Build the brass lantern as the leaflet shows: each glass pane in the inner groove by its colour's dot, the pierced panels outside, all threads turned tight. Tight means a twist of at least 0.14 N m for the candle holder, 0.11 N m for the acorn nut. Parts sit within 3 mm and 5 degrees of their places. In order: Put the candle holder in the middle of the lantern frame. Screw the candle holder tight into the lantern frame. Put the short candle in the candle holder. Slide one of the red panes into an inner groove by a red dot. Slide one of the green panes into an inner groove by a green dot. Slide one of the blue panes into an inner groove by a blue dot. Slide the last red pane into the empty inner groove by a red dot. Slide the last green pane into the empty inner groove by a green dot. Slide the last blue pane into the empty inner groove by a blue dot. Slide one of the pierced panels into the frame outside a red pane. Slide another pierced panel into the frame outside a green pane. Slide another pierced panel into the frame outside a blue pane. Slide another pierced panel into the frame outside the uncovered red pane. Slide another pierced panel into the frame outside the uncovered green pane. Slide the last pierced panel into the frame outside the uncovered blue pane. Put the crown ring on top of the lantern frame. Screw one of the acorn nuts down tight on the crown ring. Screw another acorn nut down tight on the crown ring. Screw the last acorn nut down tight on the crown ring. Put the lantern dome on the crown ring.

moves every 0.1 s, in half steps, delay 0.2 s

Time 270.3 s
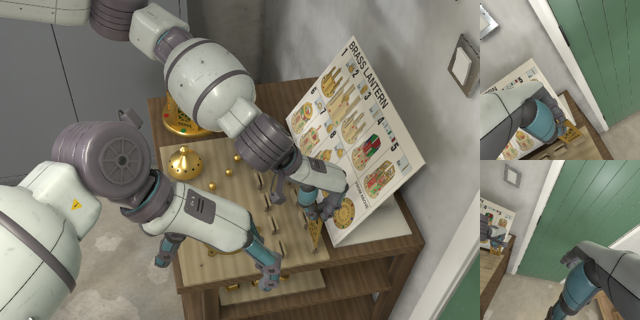C549 R493671352500600500599500486119t521486652i530630654m506630655e395632266 L546739426505600500402505480000t522452653i530435655m506434654e441671508

L455476569502522502500e471480601
L447482580502524502500e462478610
L444482585502526502500e453480614
L442484585500528502500e446480611
L442482585500528502500e442476608
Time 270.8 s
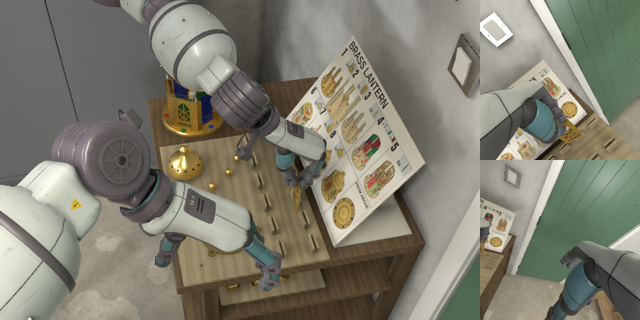C549 R493671352500600500599500486119t521486652i530630654m506630655e395632266 L533732445507600502400507501000t522452653i530435655m506434654e432667535

L442480587502528502500e438474600
L440484588502528502500e433476595
L442480587502528502500e431472591
L442482585502528502500e428470586
L442482585502526502500e425470580
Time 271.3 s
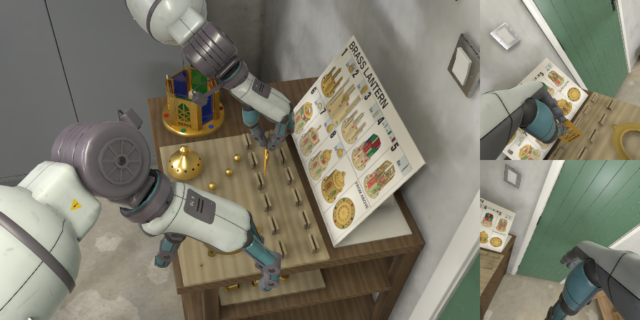C549 R493671352500600500599500486119t521486652i530630654m506630655e395632266 L516726470509600503405507529000t522452653i530435655m506434654e414660562

L442480587500526500500e420466575
L442482587500528502500
L442482587502528502500
L442482585502528500500
L442482585500528500500e414470552
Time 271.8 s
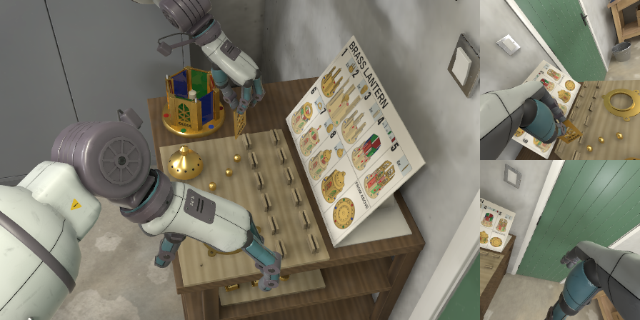C549 R493671352500600500599500486119t521486652i530630654m506630655e395632266 L502721491511599503414508551000t522452653i530435655m506434654e392652582

L444484585500526500500e417472545
L447488582502526500500e421482538
L454498571502522502500e432494528
L463498557500518500500e447496520
L475500541500514500500
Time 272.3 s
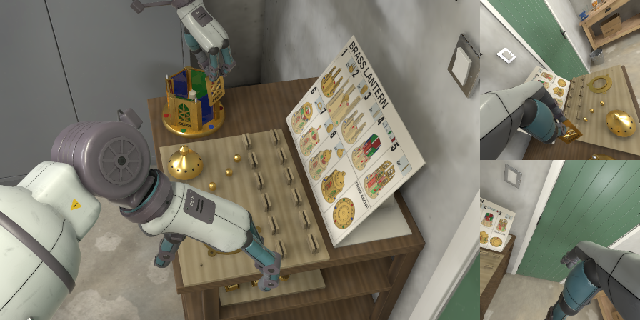C549 R493671352500600500599500486119t521486652i530630654m506630655e395632266 L486718515514599502430508571000t522452653i530435655m506434654e370647594

L484508525500508502500
L494504511
L497502505
hold
hold
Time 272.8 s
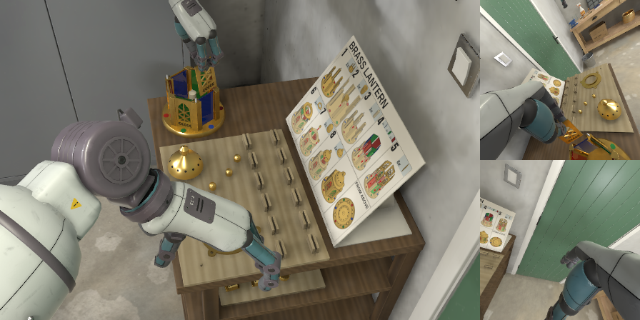C549 R493671352500600500599500486119t521486652i530630654m506630655e395632266 L483719519514599502434508574000t522452653i530435655m506434654e364647596

hold
L502508502500502502500
L505516503
L504516501498502502500
L502510500
L500506498
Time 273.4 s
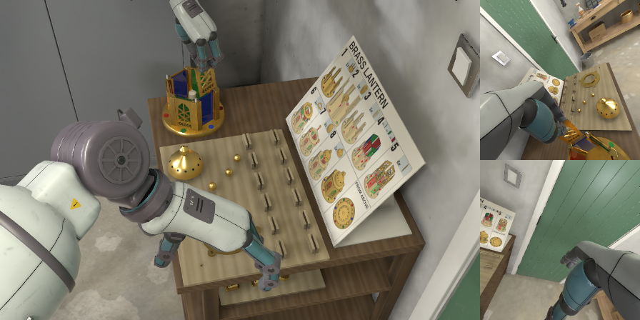C549 R493671352500600500599500486119t521486652i530630654m506630655e395632266 L483721520513599502434507575000t522452653i530435655m506434654e365648595

L498506498
L497504496
L497504496
L497506496
L496506499
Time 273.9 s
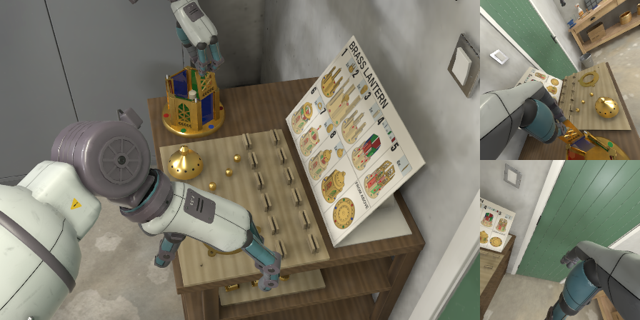C549 R493671352500600500599500486119t521486652i530630654m506630655e395632266 L483723519512599501434507575000t522452653i530435655m506434654e365649595

L496506499
L497506496
L497506496
L500506498
L500504500
